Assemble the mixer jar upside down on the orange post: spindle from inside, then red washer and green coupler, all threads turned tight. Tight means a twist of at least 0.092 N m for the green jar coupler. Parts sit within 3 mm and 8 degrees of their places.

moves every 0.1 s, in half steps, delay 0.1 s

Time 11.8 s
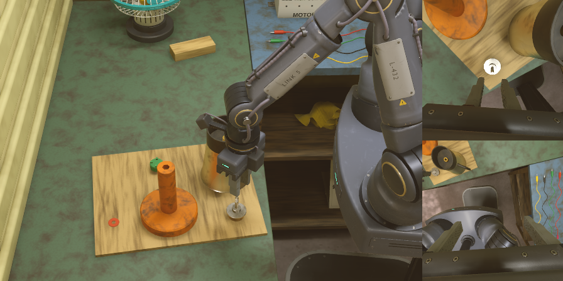C545 R559667542500600500511500599110e624633578 L517754467500600499558500581029e567636474

Le496504504
hold
hold
hold
hold
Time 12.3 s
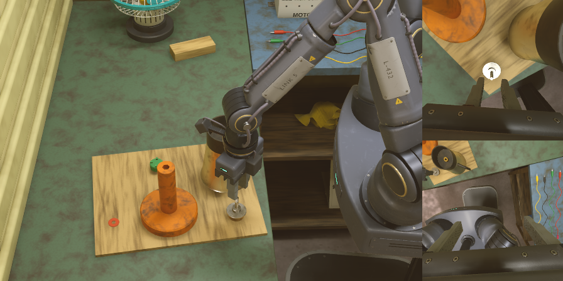C545 R559667542500600500511500599110e624633578 L516755467500600500559500581029e566636475

R504498496
R504496496 L502496498
hold
R504498498
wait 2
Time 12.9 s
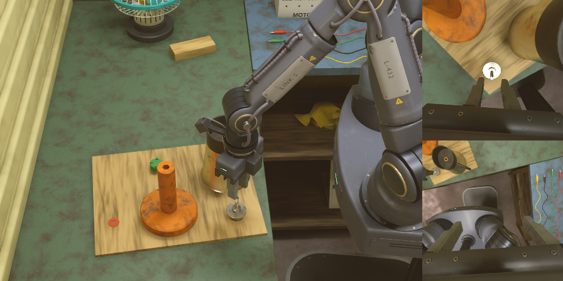C545 R559666541500600500511500599110e624633578 L516755467500600500558500581029e567636475

L502510498502502500500e494508506
L502524496e484516516
L502538494e474524524
L502548496e469532529
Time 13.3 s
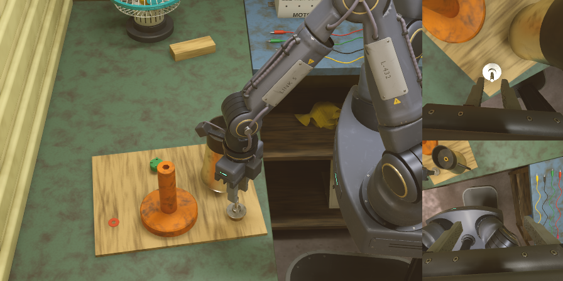C545 R560666541500600500511500599110e624633578 L516760466500600500559500581029e563639478

L502544498e472530525
L502532498e480522518
L502516500
hold
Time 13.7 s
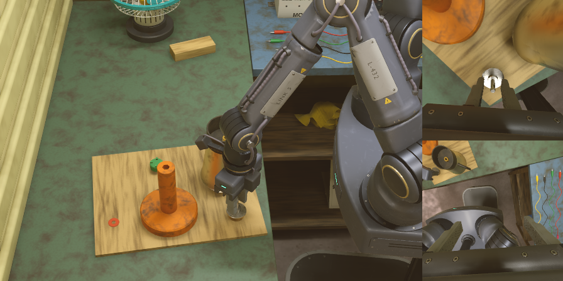C545 R559666542500600500511500599110e624633578 L516767466500600500559500581029e559644481

hold
L502498498500500500477
hold
hold
hold
